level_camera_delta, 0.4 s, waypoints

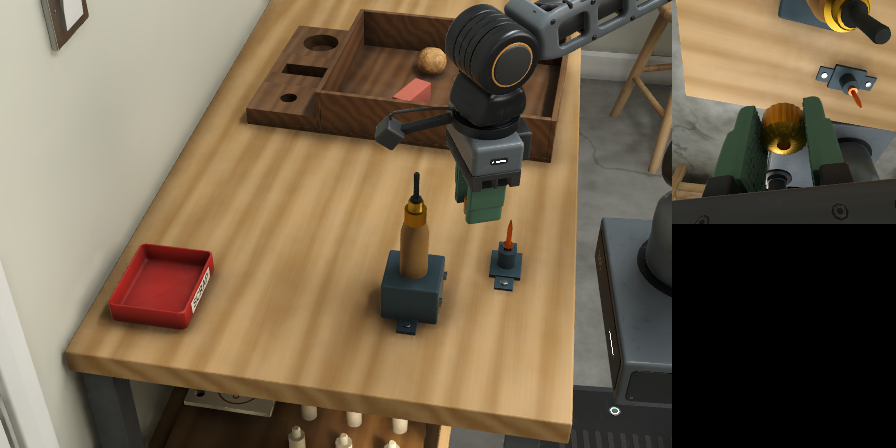R 142 648 849, 0 100 1, -20 -1 98, 29. Base. Camera 835, -1 62 78, 100 2 0

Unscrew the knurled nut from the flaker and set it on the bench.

R529619485500492499471
